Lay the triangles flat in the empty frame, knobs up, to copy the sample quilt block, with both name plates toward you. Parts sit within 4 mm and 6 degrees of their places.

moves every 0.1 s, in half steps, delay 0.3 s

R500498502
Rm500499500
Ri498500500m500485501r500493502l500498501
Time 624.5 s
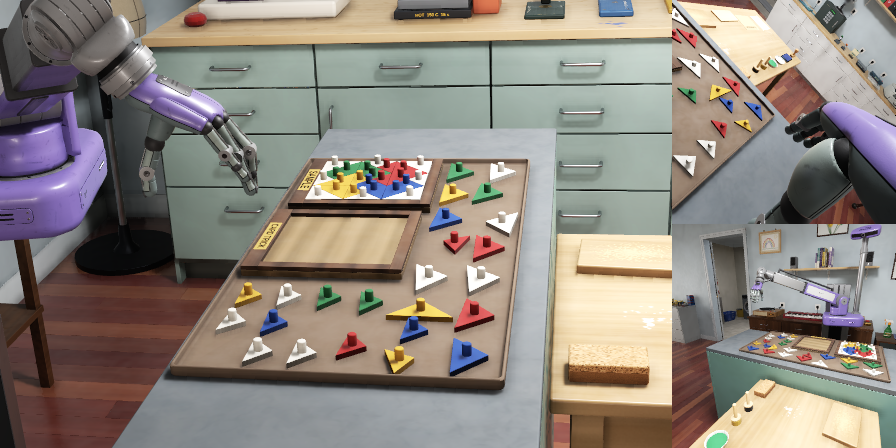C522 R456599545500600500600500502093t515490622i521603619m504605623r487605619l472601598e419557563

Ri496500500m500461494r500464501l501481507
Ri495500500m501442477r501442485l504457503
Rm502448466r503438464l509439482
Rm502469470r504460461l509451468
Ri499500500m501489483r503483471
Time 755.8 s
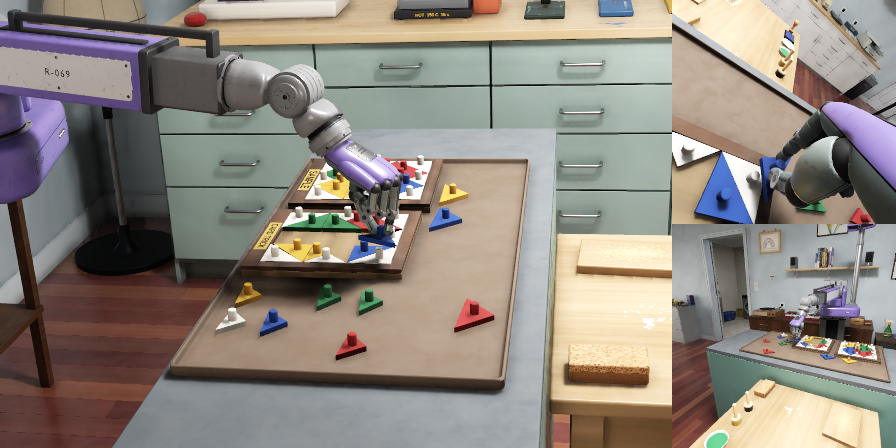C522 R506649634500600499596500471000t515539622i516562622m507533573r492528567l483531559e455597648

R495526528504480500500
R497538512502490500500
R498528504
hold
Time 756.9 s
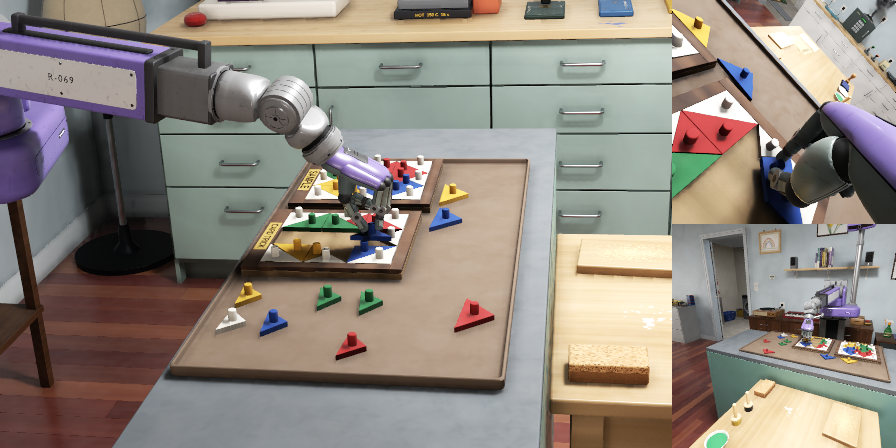C522 R504655647501600500600499501000t515539622i516562622m507533573r492528567l483531559e452602651

R498500500500506500500
R498502500500510500500
R498506500
R498508500
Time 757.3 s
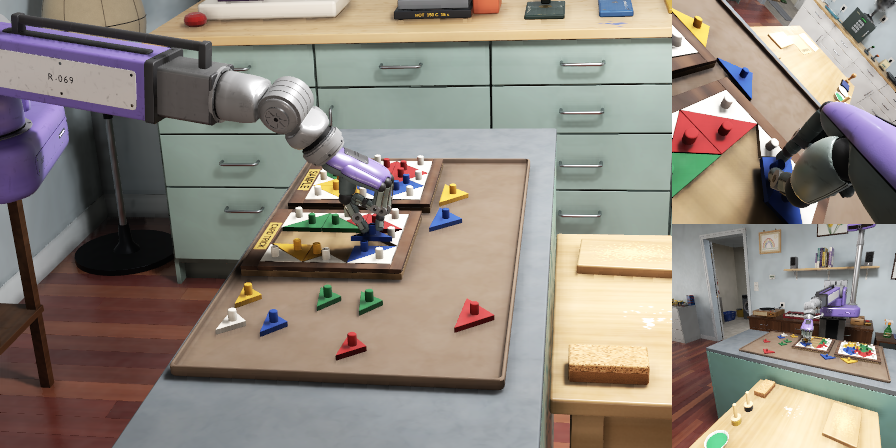C522 R504655646501600500600499499000t515539622i516562622m507533573r492528567l483531559e453602651

R500510500
R500508500
R504504496
R509502495
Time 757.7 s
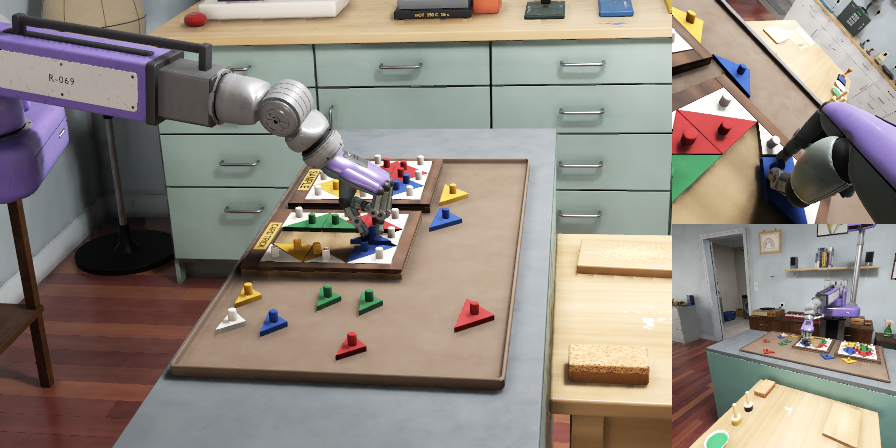C522 R504657646501600500600499496000t515539622i516562622m507533573r492528567l483531559e452604652

R506502497
R500502498
hold
hold
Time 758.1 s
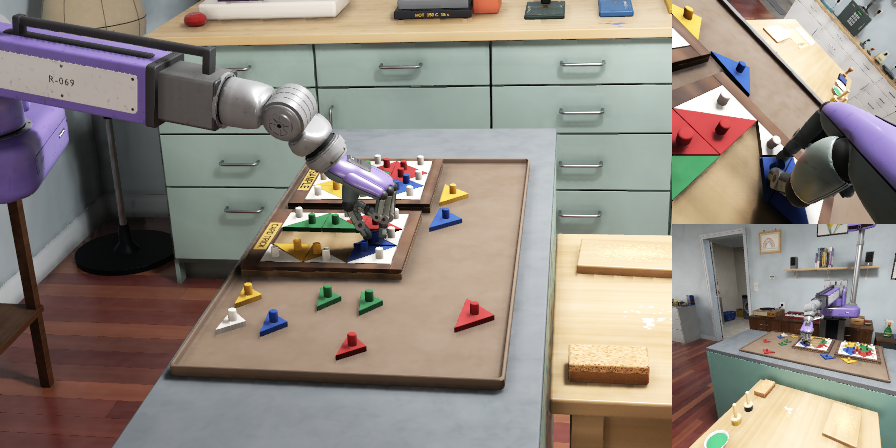C522 R506658646501600500600499496000t515539622i516562622m507533573r492528567l483531559e454605651

hold
R500498500t500504499i500497500
R500496500500500502500t500501500i500501500r500500499
Rt500499500r500499500
Ri500501500r499500500
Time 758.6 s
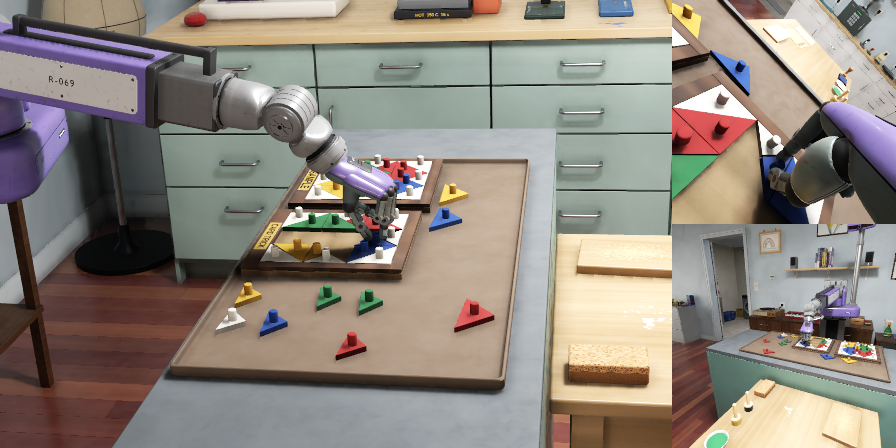C522 R505659646501600500600499496000t515539622i516562622m507533573r492528567l483531559e454605651

Rt500499500r500500499
Rt500499500i500501500r500501500
R498496500t500495500i499505501m500500501l500500501
R500490500t500492500m499501507r500501504l499501504
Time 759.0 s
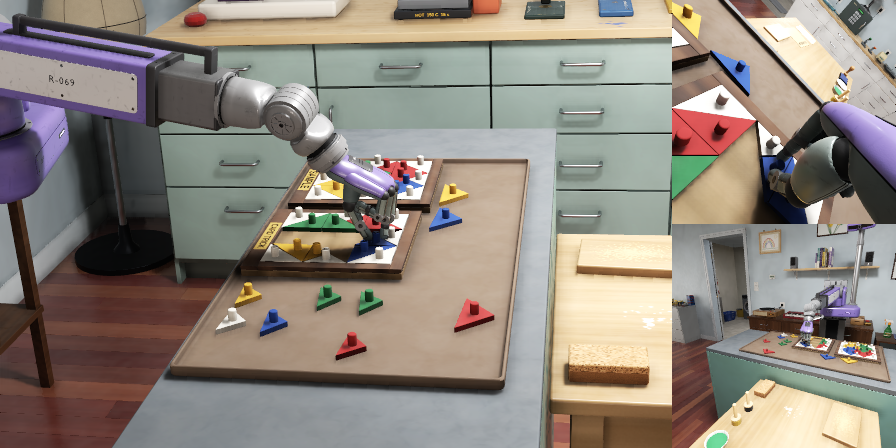C522 R506658646500600500600500497000t515538622i516563622m507533573r492528567l483531559e454605651

R500476500i499503500m499502510r499501506l500500505
R500464496500502500500i499500500r499501506l500500504
R506466480500510500500i500498500m500502507r499502506l500501508
R516476461500520500500m500501503r500501503
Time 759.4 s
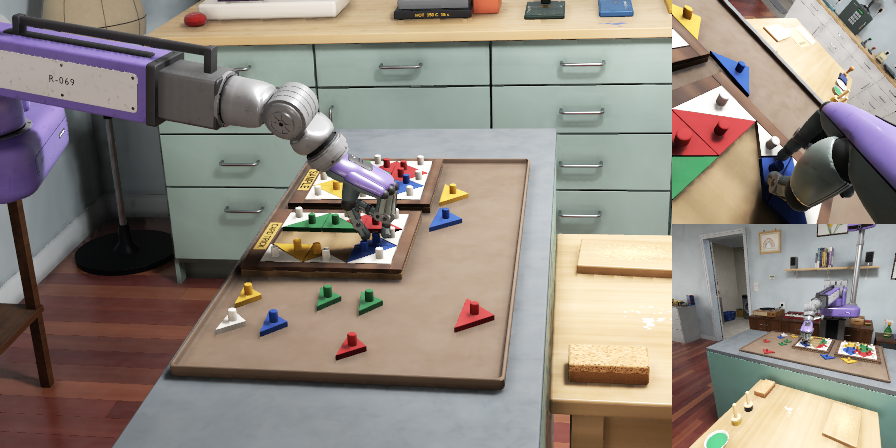C522 R506657646500600500600500496003t515532622i515567623m507533577r492529570l483531561e454603651

R530488439500534500500i500499500m500501503r500501503
R540496417500546500500m500501502
R548498402500554500500l500501502
R552498395498558500500
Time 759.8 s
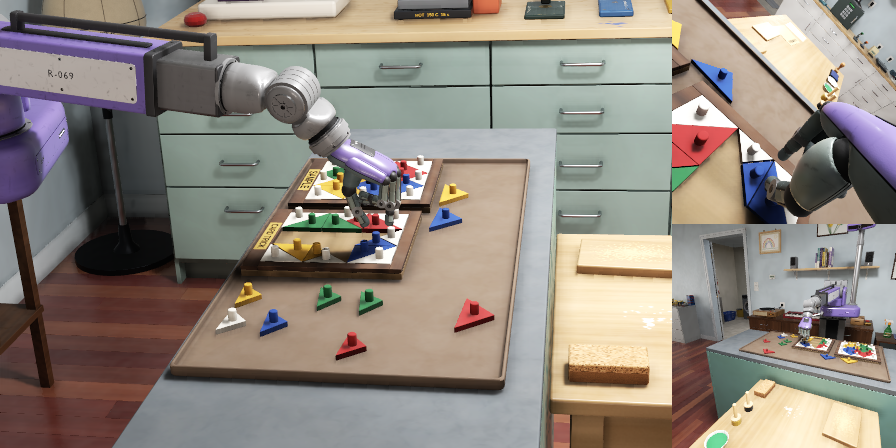C522 R508651640500600500599500486006t515530622i515566623m507535585r491531577l482531568e458599648

R555498391498560500500
R555500391498560498500
R553500391498560500500
R552500395498560500500
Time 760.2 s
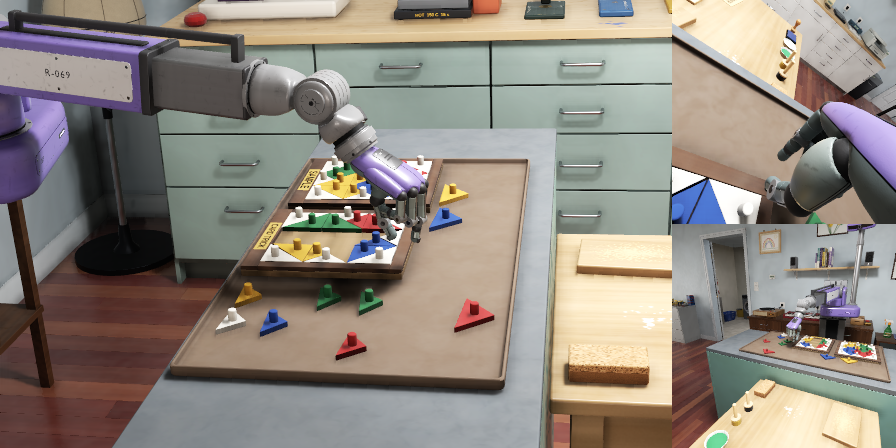C522 R519651620499600501586501449007t515529622i515566623m507536586r491531578l482532570e473599638

R547506404498554500500
R538516419496544500500
R528524442496532500500
R517524466498520500500
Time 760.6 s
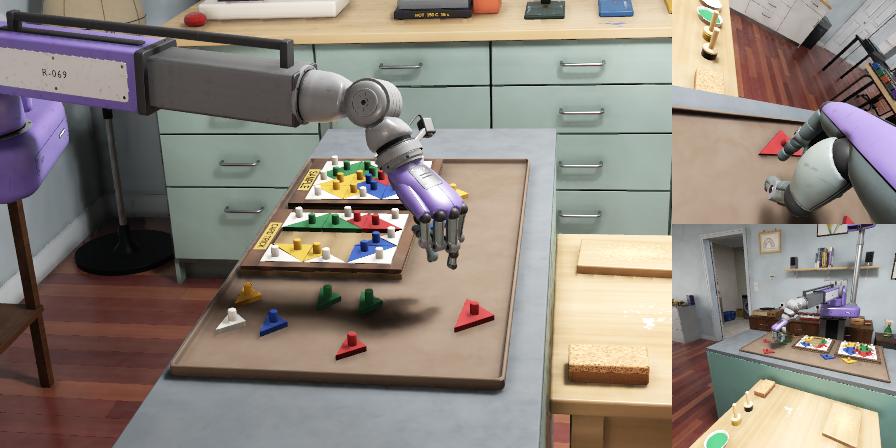C522 R531651597500600502556501417007t515529622i515566623m507536586r491531578l482532570e491599626

R506516484
hold
hold
hold
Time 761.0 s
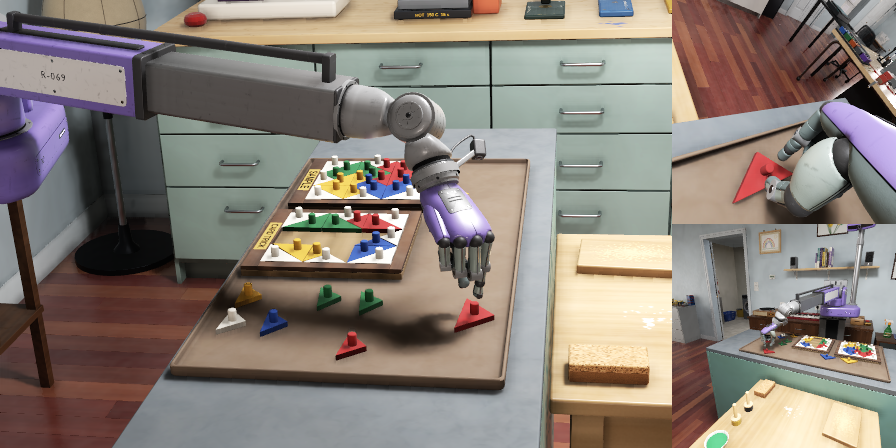C522 R537656586500600501538501408007t515529622i515566623m507536586r491531578l482532570e500604621

hold
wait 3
R498498502
hold
hold
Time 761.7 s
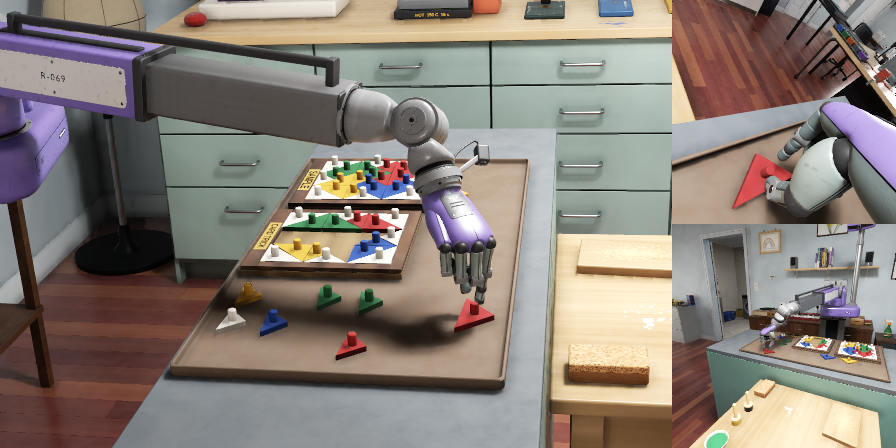C522 R536657586500600500538500408007t515529622i515566623m507536586r491531578l482532570e499604621

hold
R500510500t500504500i500496500
R500522500t500505500i501495499
R500520500t500505500i501495499
R498512500t500505500i500497500
Rt500504500i499503501
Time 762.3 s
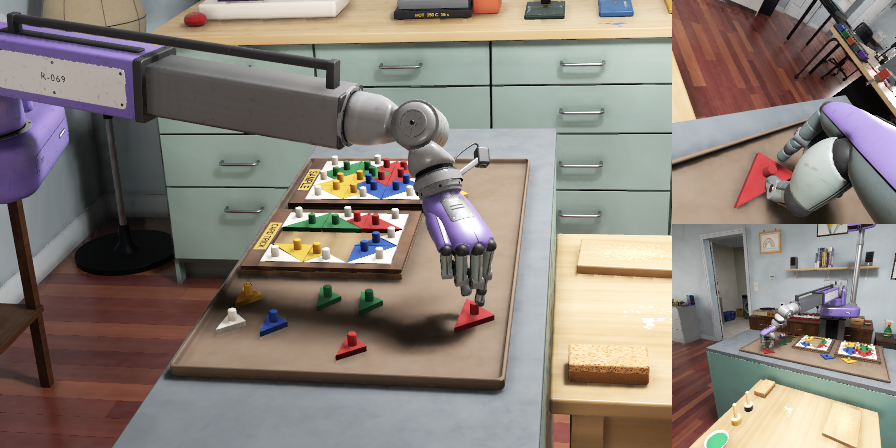C522 R537659586500600500538500408003t515532622i516563622m507536586r491531578l482532570e500606621

Rt500504500i499503501
Rt500499500i500499500
Ri501496499
R500500502i501495499
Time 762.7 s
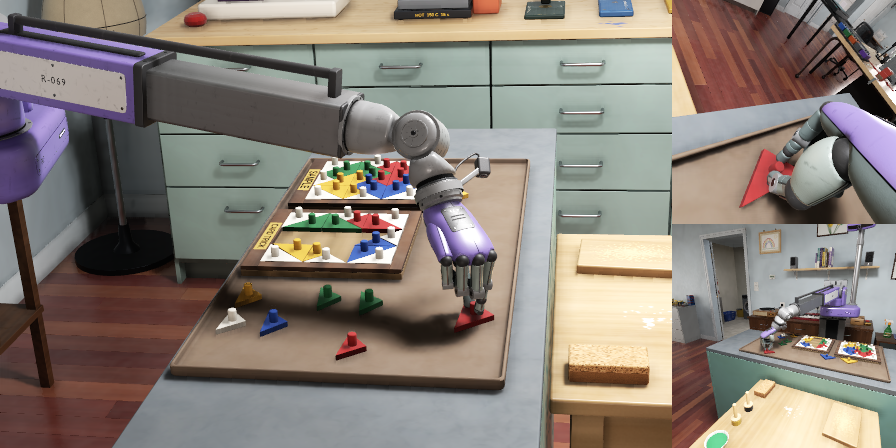C522 R537661586500600500538500408000t515537622i516563622m507536586r491531578l482532570e500608621

hold
Rt500503499i499505501
Rt501508497i500501500m500499498r500499497l501500499
Rt501509497i500499500m500498496r500499496l501499496
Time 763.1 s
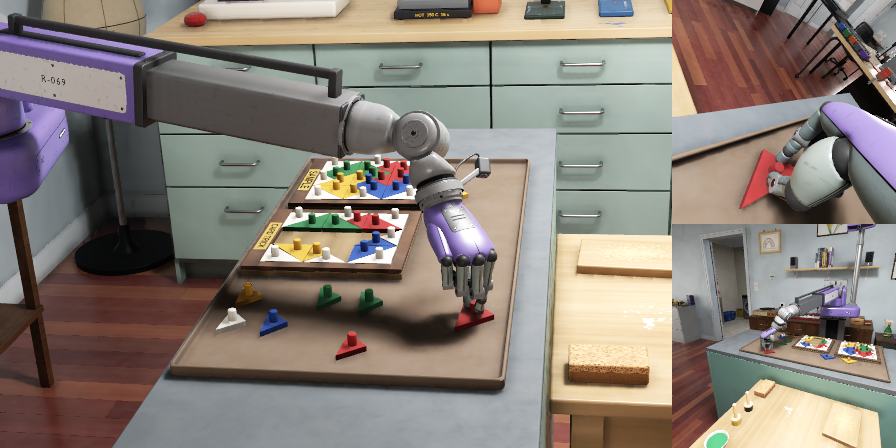C522 R537661587500600500538500408000t515534622i516560622m507536586r491531578l482532570e500608621

Rt501507498m500498496
R498496500i500496499m500498496r500499496l501499496
R498486500t500506499i500494499m500498496r500499496l501499496
R496474500i501494499m500498496r500499496
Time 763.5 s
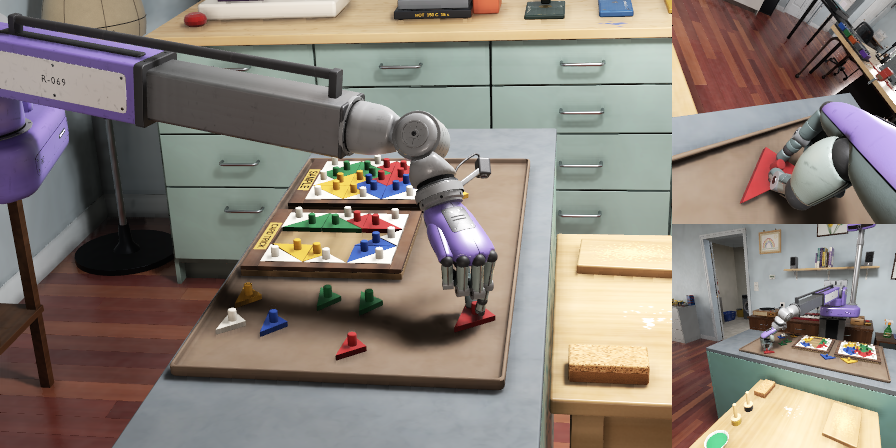C522 R537661587500600500538500408000t515539621i516563622m507535584r491530575l483531567e500608621

R496458504500496500500t500507498m500499496r500499496l501500496
R493448511500490500500t500508498i501493499m500499496r500499496
R486452525500476500500t501509497m500499496r500499496
R478462540500458500500m500499496r500500496l500500498
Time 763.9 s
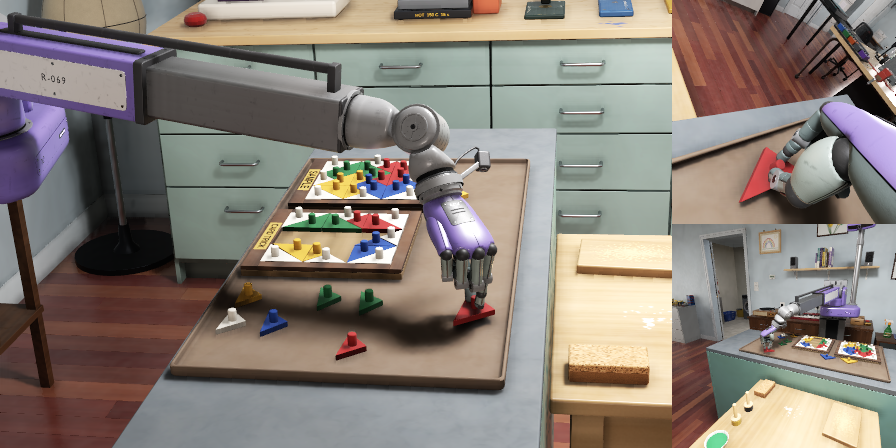C522 R537657587500600500539500408000t515539622i516562622m506534581r492529571l483530562e499604621

R468476559500436500500m500499496
R460490577502420498500
R458496580502416498500t500509497m501500496r500500497
R458498580500414498500
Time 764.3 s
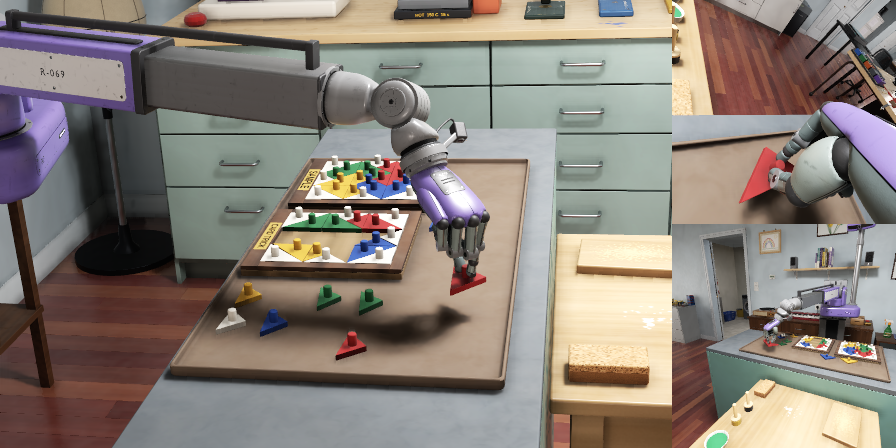C522 R533649595499600500565500424000t515539622i516561622m506533577r492529567l483531559e489597624

R458500582500412500500
R458500582502412500500
R460498583504412500500
R458498584504410500500
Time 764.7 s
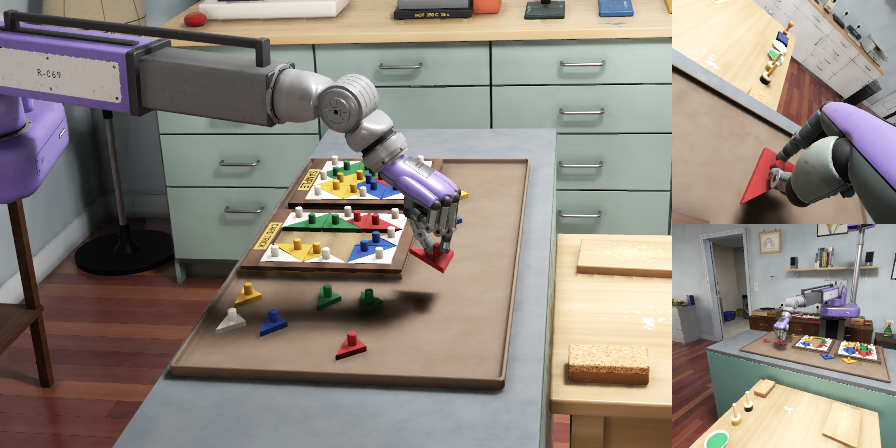C522 R524649612500600499597500476000t515539622i516562622m507533573r492529566l483531558e473597627

R458498584502412500500
R458500584502412500500
R460500583504412500500
R460500579504414502500
